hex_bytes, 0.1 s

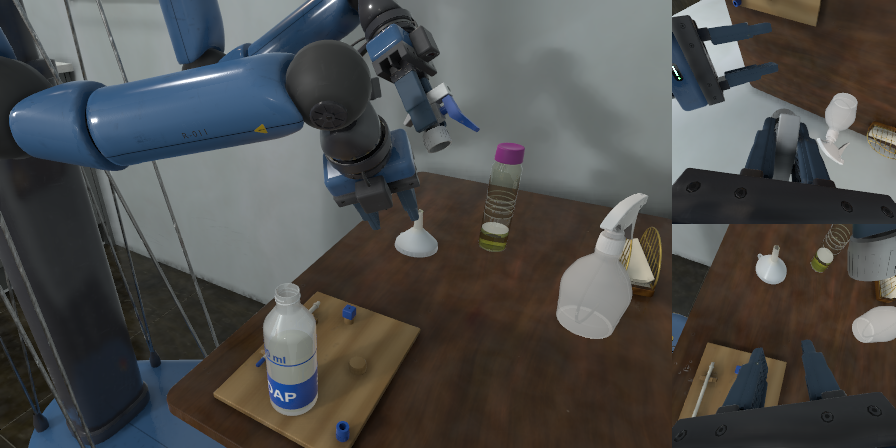R 73 251 504, 36 80 49, 93 -34 -13, 40. L 123 152 572, 33 71 -62, 59 36 72, 21. Base. Camera 444, 0 47 88, 100 0 0

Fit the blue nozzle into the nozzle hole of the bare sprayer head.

76074489585F77A9329377C982C8207C27A095CFFF800800800
